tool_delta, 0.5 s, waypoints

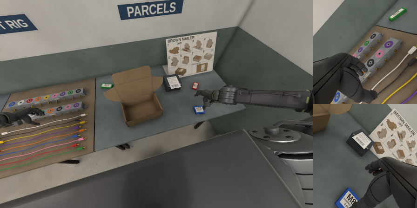R 268 538 349, 0 100 -1, -28 1 96, 81, tips 13 -11 103, 18 90 104, 3 90 105, -11 90 102, -23 87 86. L -642 533 230, 0 100 0, 18 0 -98, 44, tips 13 -11 105, 18 -68 105, 3 -68 105, -10 -68 102, -23 -71 92. Base. Head -16 58. Camera 661, 0 85 52, 100 0 0

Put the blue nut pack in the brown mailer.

R474491544499500521500t500500500i500500500r500500500l500501500 L501500500500500500500t500500500i500500499m500500500r500500500l500500500
